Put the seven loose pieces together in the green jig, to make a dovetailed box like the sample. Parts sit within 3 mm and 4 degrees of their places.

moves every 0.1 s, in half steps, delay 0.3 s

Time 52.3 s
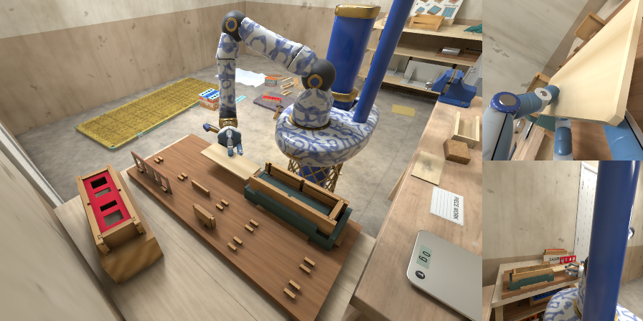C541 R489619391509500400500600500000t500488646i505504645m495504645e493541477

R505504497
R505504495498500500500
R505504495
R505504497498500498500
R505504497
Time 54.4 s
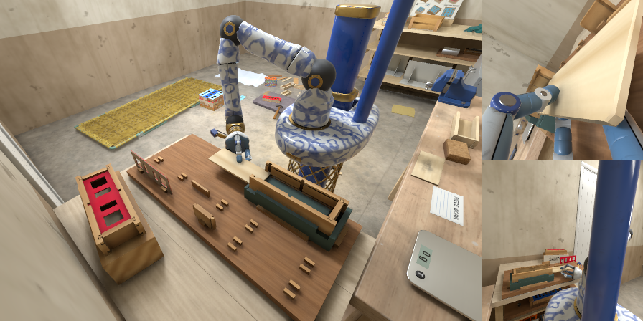C541 R497620385509499400501600499000t500488646i505504645m495504645e491544476

R508498491
R509500494
R509500494
R508498491
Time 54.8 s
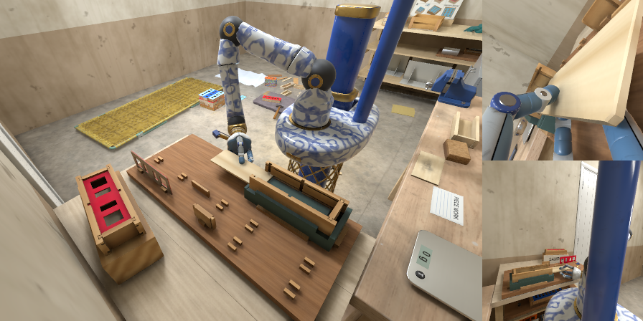C541 R499620383509499400501600499000t500488646i505504645m495504645e491545475

R508498491
R509500494
R509500494
R508500491
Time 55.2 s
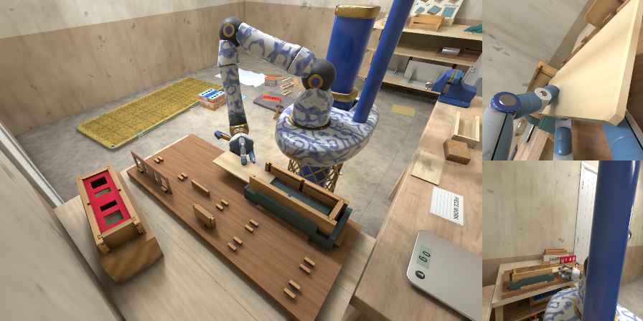C541 R500620381509499400501600499000t500488646i505504645m495504645e490545475

R508500491
R509500494e499508504
R509498494
R509498494
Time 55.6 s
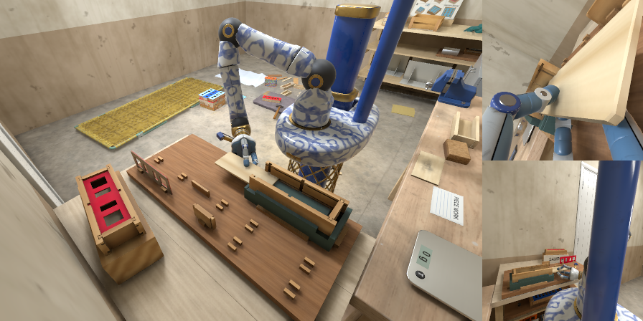C541 R502620380509499400501600499000t500488646i505504645m495504645e490546474

R505500495
hold
hold
hold
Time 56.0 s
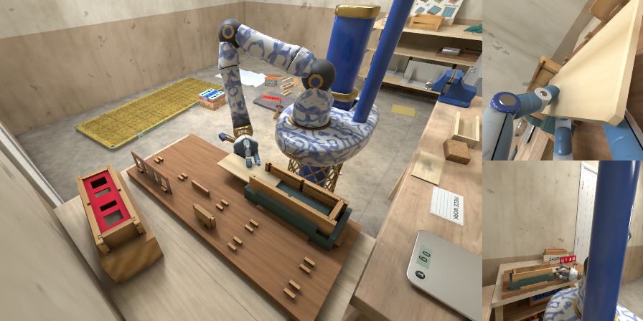C541 R504620378509499400501600499000t500488646i505504645m495504645e490547475

Rt500512494i485491490m515491490
Rt500501500i499500500m501500500
Rt500499500i501500500m499500500
Rt500499500i501501500m499501500
Rt500498499i501500499m499500499
Rt500498499i502501499m498501499
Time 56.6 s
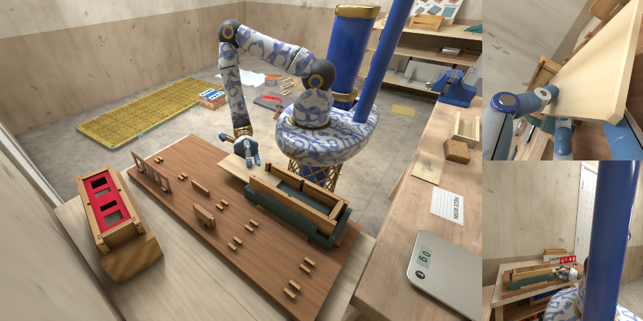C541 R504620378509499400501600499002t500487646i506504645m495504646e489547474

Rt500493499i508504500m491504500
Rt500493500i508504501
Rt500496501i507503501m491504501
Rt500501501i504502501m495502501
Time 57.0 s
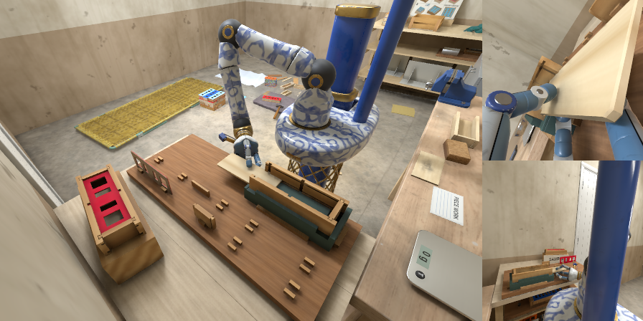C541 R504620378509499400501600499008t500484646i508506645m493506646e489547474

hold
R500502500
R502502509i501500500
R505500525
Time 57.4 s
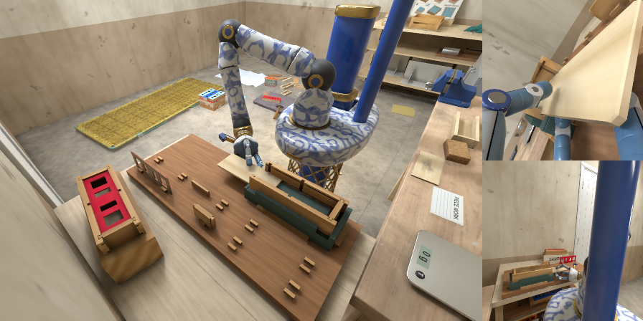C541 R504620378509499400501600499023t500479647i516510646m483510647e489547474

R509500547
R511500561
R504498562506496503500
R489498555515488507500
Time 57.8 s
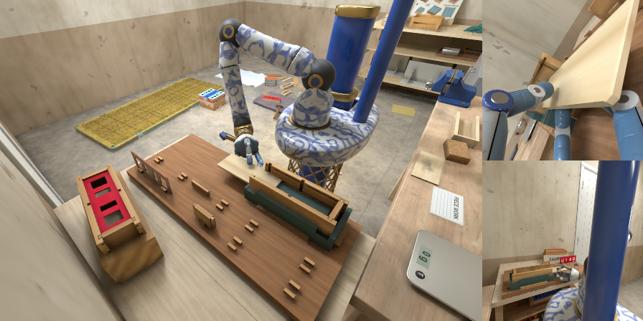C541 R505620382509499400501600499023t500480647i517510646m483510647e490547476

R477500545522480510500
R469500533526476513500
R466500526528476513500
R466500526528476513500
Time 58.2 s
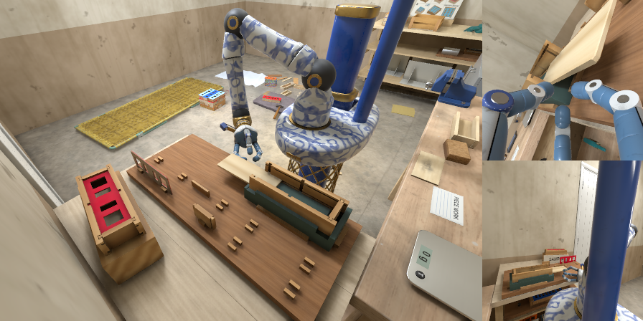C541 R504621395514507401497600506023t500480647i517510646m483510647e495540479

R466498528528476513500
R466498528528478513500
R466498526528478515500
R466500526528478515500
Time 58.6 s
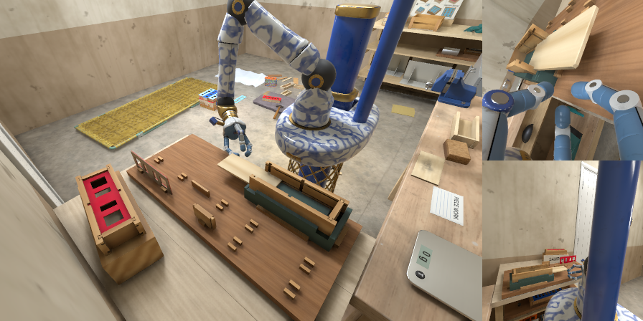C541 R497621401529528408484596524023t500481647i517510646m483510647e498527470

R469500525528476513500
R470500521528476513500
R468500510528478513500t500494500i505503500m495503500
R467500494528480513500t500489500i510506500m491505500
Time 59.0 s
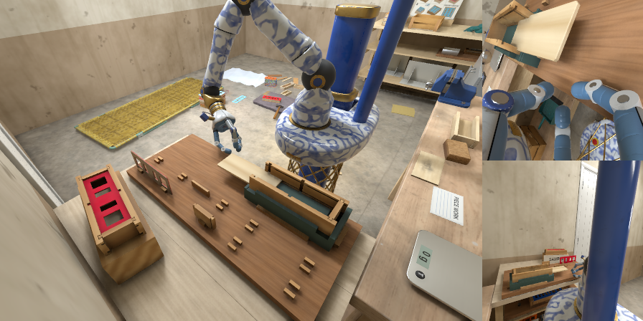C541 R490622407538549422469587539023t500481647i517510646m483510647e502519462

R466498477526480513500m491505500
R467498461524480513500
R466498453524480513500
R469498451524482513500t500499500
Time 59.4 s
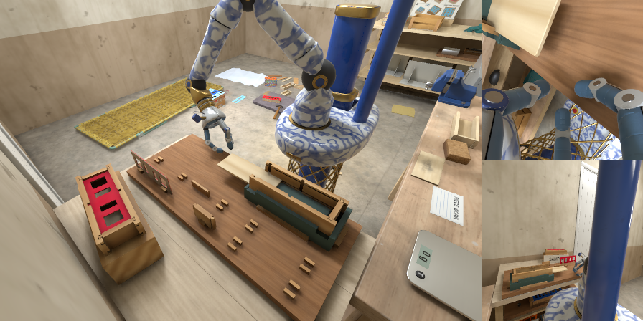C541 R483623409544567440454574549036t500473647i522513646m478513647e504515453

R480498453519486510500
R500498459511490506500
R515498466506496503500
R526498470
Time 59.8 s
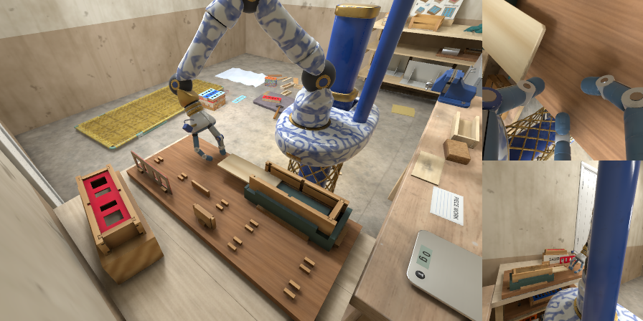C541 R477622399544579458440561552045t500469647i527516646m474515647e504514441

R537498468
R544498460
R551496455
R553496455
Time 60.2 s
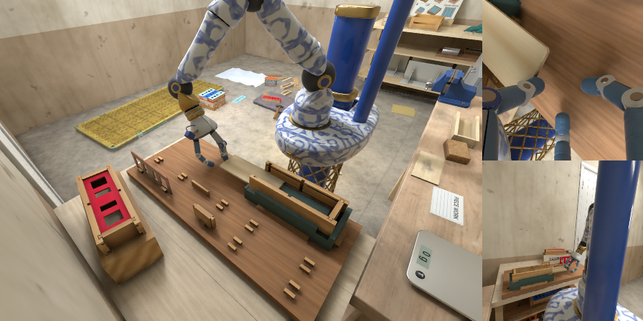C541 R480622392544582463438558553046t500470647i527516646m473515647e506513435

R551496455
R551496455
R546496460
R537496468
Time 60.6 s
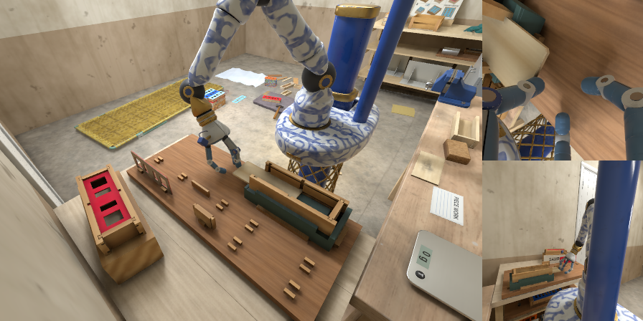C541 R491622383544582463438557553046t500470647i527516646m473515647e511509432

R522496480500498500500
R510500492
hold
hold
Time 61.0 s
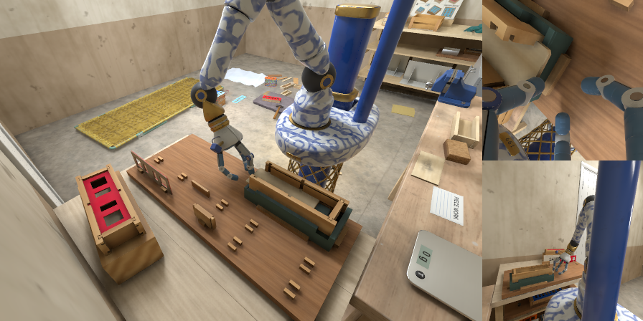C541 R500621375544582463438557553046t500470647i527516646m473515647e515507429

hold
R500498498
R501498496
R503498494
R503498494
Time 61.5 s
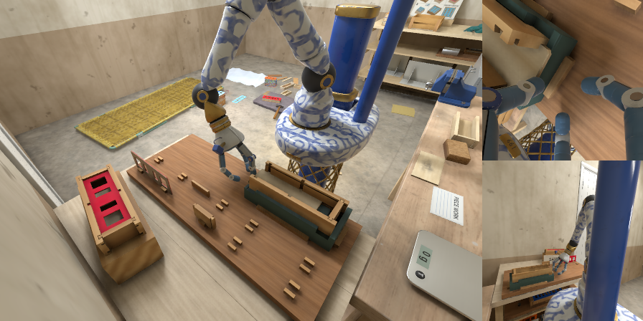C541 R501621375544582463437557553046t500469647i527516646m473515647e515507428

R503498494
R505498495
R507500493
R507500493
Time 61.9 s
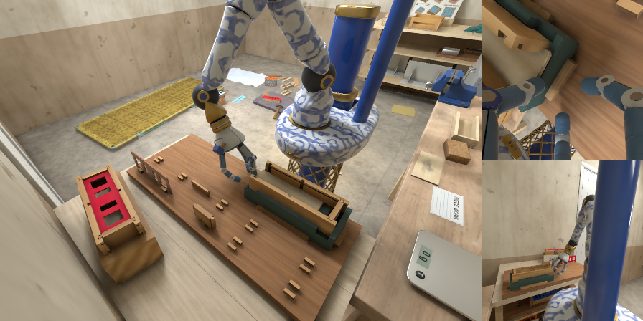C541 R502621374544582463437557553046t500469647i527516646m473515647e516506428

R507500493
R509500494
R509500494
R507498493
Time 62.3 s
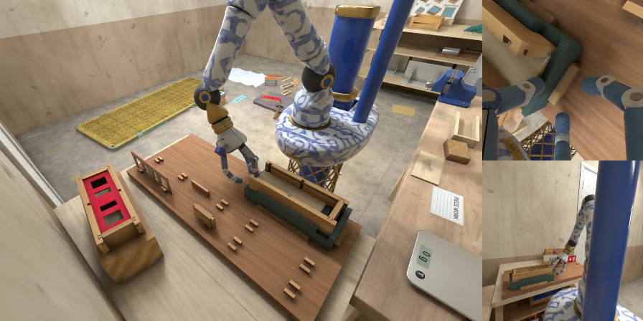C541 R503621372544582463437557553046t500469647i527516646m473515647e516506427

R507498493
R507500493e501498504
R507500493e501498504
R507500493e502498502
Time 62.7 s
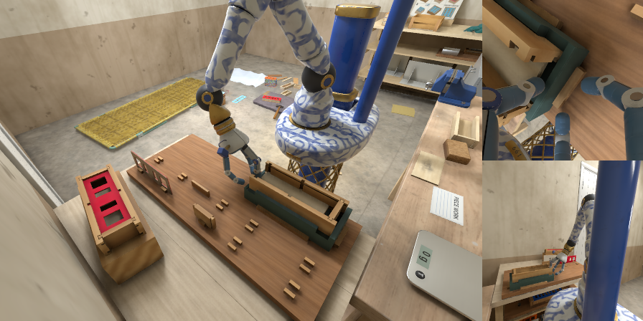C541 R505621371544582463437557553046t500469647i527516646m473515647e517506427

R508500491
R507500493
R507500495
hold
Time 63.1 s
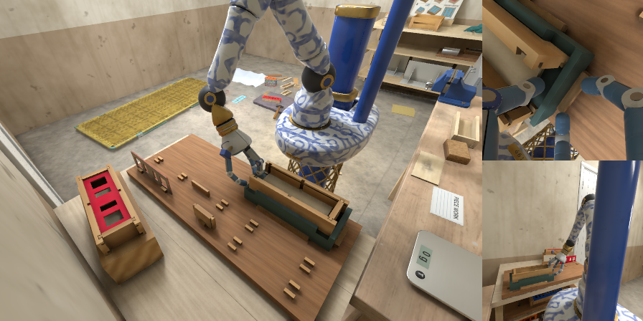C541 R506621370544582463437557553046t500469647i527516646m473515647e517506427

hold
hold
R488490512t500505500i496497500m505497500
R473482523500500502500i492495500
R457474531499494504500t500505500i496498500
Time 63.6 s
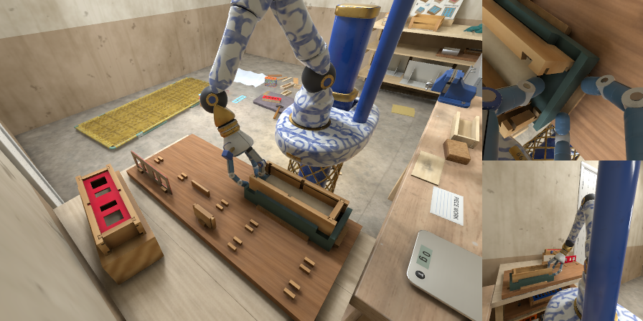C541 R508621369544582463437557553046t500469647i527516646m473515647e517506427

R450470529499486506500t500505500i496498500m505497500
R454474516500476510500t500503499i497499499m504498499
R465482501499470514500t500511496i487492494m514492494
R471486492499466516500t500501500i499500500m502499500
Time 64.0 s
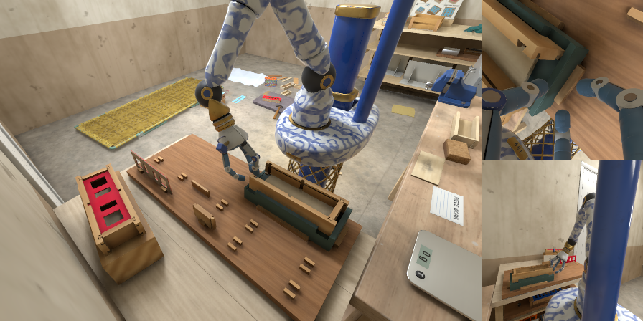C541 R502617373543582464435557551035t500474647i522512646m478513647e518505429

R471488490501464516500t500507498i492495497m509495496
R473488491501464516500t500497502i504503503m495503503
R471486490499464516500
R473484491499464514500
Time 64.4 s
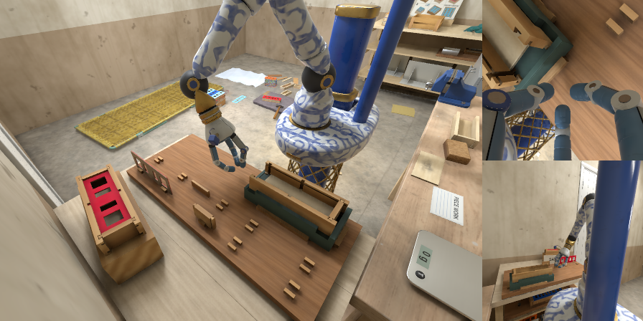C541 R494613374542586472421550536017t500482644i514508643m487508644e517505428

R471486492499466516500
R473488491499466516500
R473490491499466516500
R473492491499466516500
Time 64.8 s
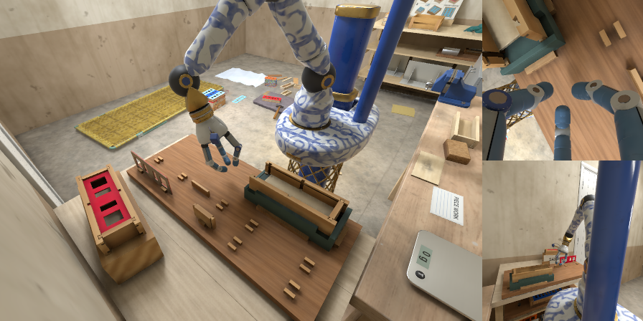C541 R488610372538591482410541513024t500480646i517510646m483510646e516507425

R473494491499464516500
R476498489501464516500
R476502489501464516500
R476504487499466516500
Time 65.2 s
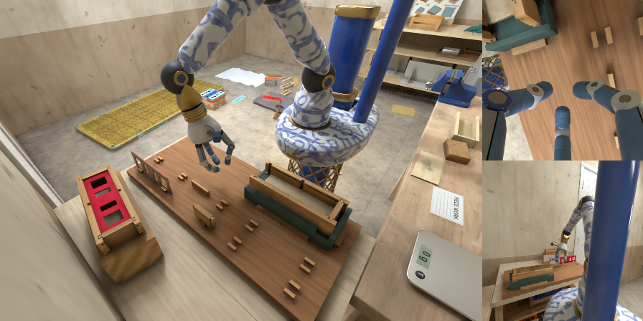C541 R482608371531594490405530488026t500479646i518511646m482510647e516508422

R476506487499466516500
R476508487499466516500
R478510490499464518500
R478510490499464516500
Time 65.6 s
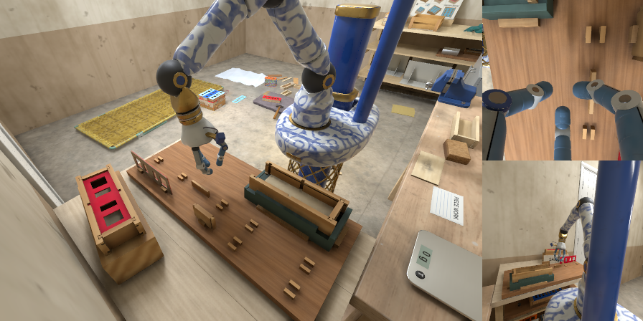C541 R476609368522598496409519463026t500479646i518511646m482510647e515509420

R478508488499466516500
R480508488499470514500
R483508491499472514500
R487506493498480510500
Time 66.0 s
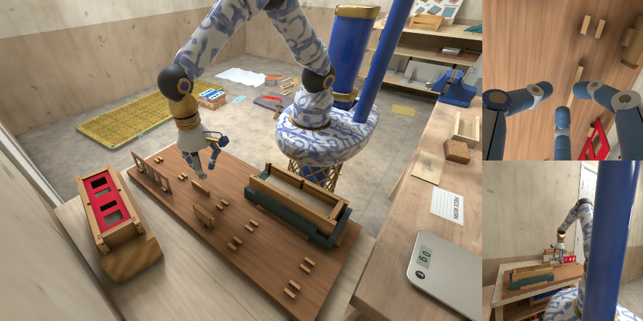C541 R471611366511599500420508440026t500479646i518511646m482510647e515510418

R491502496499486506500
R496500499499494504500
hold
R500500500
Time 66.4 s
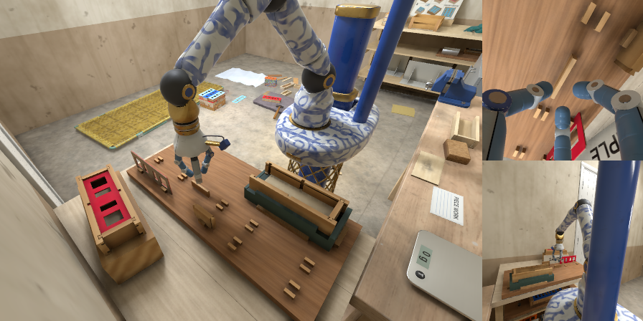C541 R467612364502600500433501426026t500479646i518511646m482510647e515511416

hold
R500502500
R502514500
R502530498
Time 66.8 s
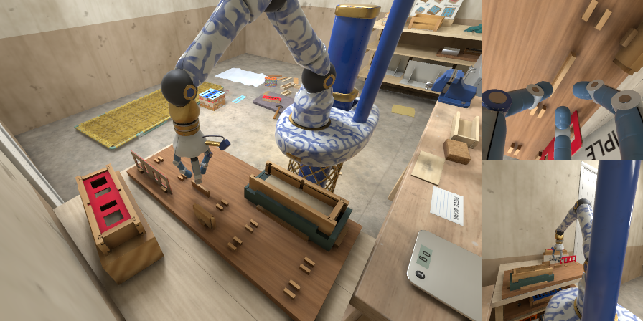C541 R466612363500600500435500424026t500479646i518511646m482510647e515511416

R500540498500498500500
R500544498t500502500i498499500m503498500
R500538498t500505500i496497500m505497500
R500528500
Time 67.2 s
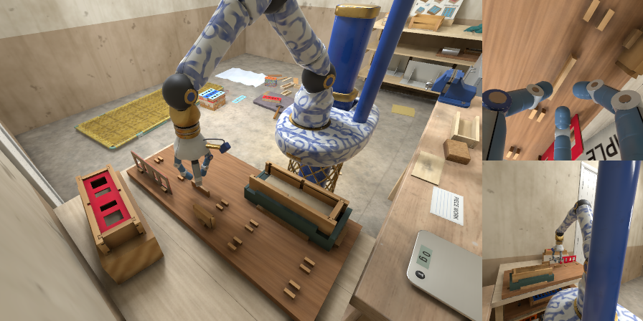C541 R466616363500600500435500424026t500479646i518511646m482510647e514512416

R500514500t500505500i496497500m505497500
Rt500505500i496498500m505497500
Ri496498500m505497500
Rt500499500i496497500m501499499
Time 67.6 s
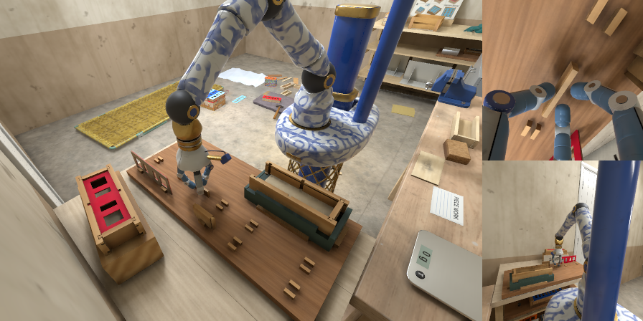C541 R466624363500600500436500423018t500483646i515509646m486508647e511515414

Ri496497500
Ri495497499
Ri495497500
Ri497498500
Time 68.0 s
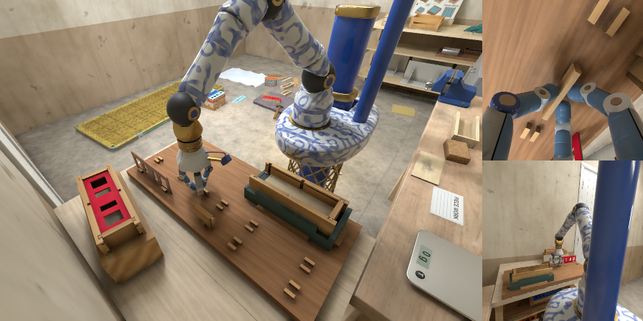C541 R466624363500600500436500423011t500485647i512507647m489507648e511515413

Rt500511495i490493493m511494494
Rt500520489i480487483m522487485
Rt500526484i473483475m528484477
Rt500524485m525485479
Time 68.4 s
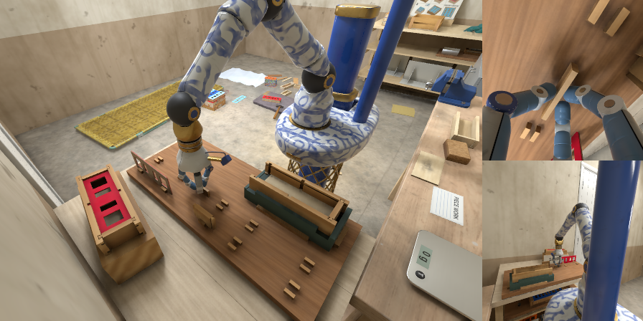C541 R466624363500600500436500423010t500483647i507505647m489506646e511515413

R500496500
R500482500t500523486
R502466500
R511446498500494500500
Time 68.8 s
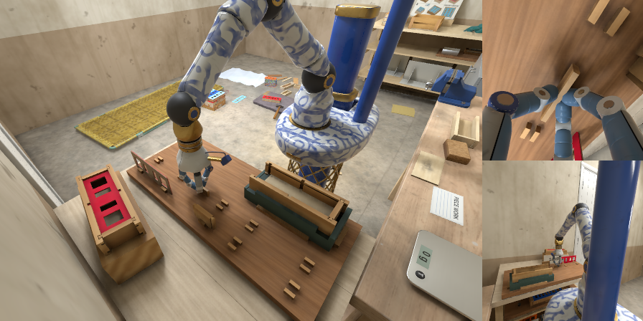C541 R466624363500600500436500423002t500487645i505505645m494505644e511515413

R522434494500484500500e524470523
R538440491500474500500
R549454489500468498500
R554464484500464498500
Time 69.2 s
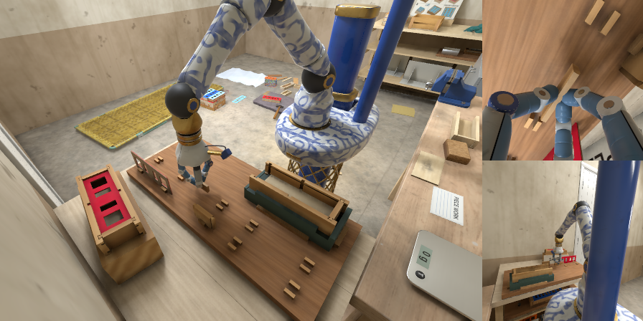C541 R467618363500600500437499422002t500487645i505505645m494505644e514512415

R556470486500464500500
R556472486500462500500
R554474484500462498500
R554480484500464498500
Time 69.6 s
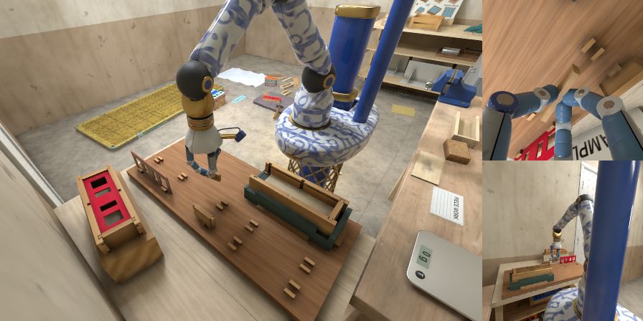C541 R477607360500600499456499410002t500487645i505505645m494505644e520506419

R554484486500464498500
R556486486500464500500
R556488486502464500500
R554492486502464500500
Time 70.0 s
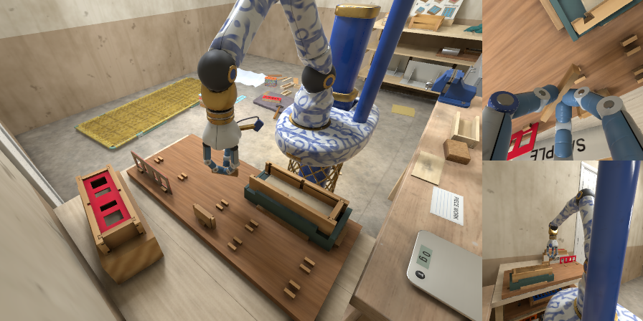C541 R489602358500600499482499402002t500487645i505505645m494505644e526502421

R554496486500462498500
R554498486500464498500
R556502486500464498500
R556502486500464500500
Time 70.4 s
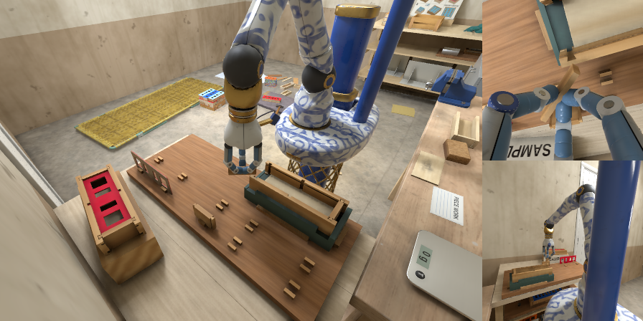C541 R501599355499600500509500400002t500487645i505505645m494505644e531499421

R554502486500464500500
R554502486500464500500
R554504486500464498500
R554504486500462498500
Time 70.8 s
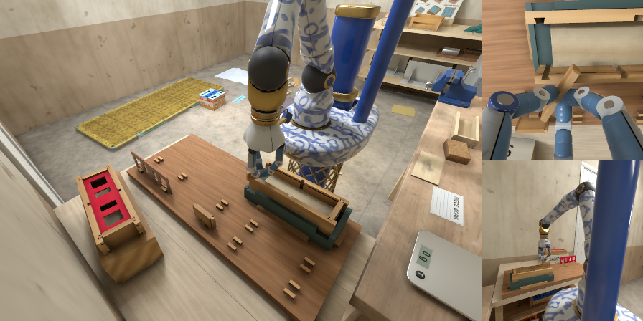C541 R512599352500600500536500407002t500487645i505505645m494505644e534498421

R552504485500464500500
R547504489500468500500
R543502490500472498500
R530500492500480498500
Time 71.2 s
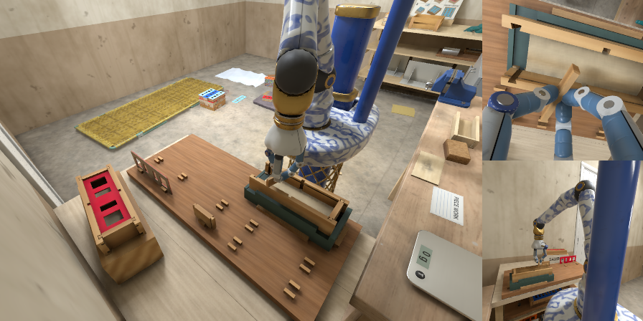C541 R524600349500600500560500420002t500487645i505505645m494505644e536498420

R520500494500488500500
R509500498500494500500
hold
R500500500
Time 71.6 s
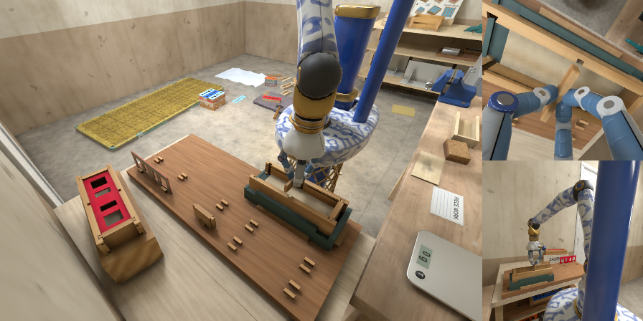C541 R533601347500600500575500434002t500487645i505505645m494505644e537498418

hold
hold
R500502500
R500504500
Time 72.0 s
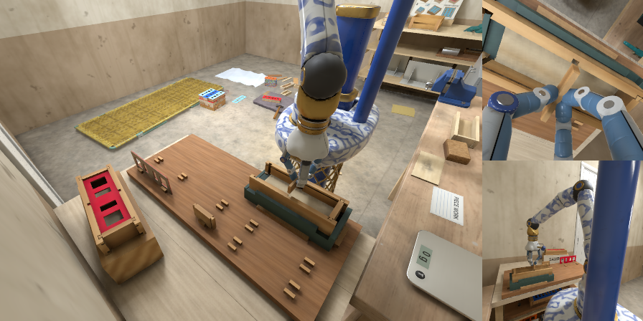C541 R534601347500600500577500436002t500487645i505505645m494505644e537498418

R500506500500498502500
R502508500
R502508500
R500510500502500500500
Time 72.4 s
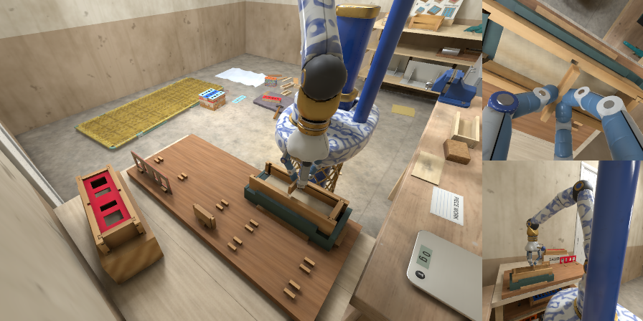C541 R534601347500600500577500436002t500487645i505505645m494505644e537498418

R500510500
R500510500
R500510500
R500510500
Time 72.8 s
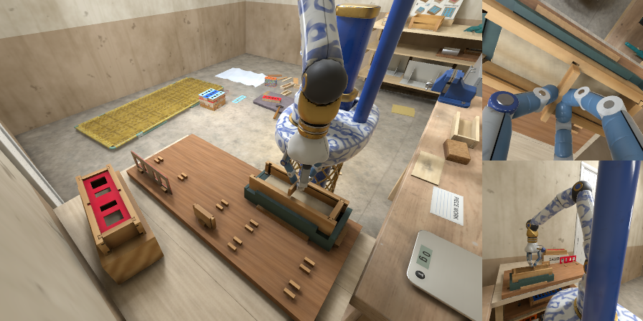C541 R534604347499600501577501436002t500487645i505505645m494505644e537499417

R500510500
R500510500
R500510500
R500510500
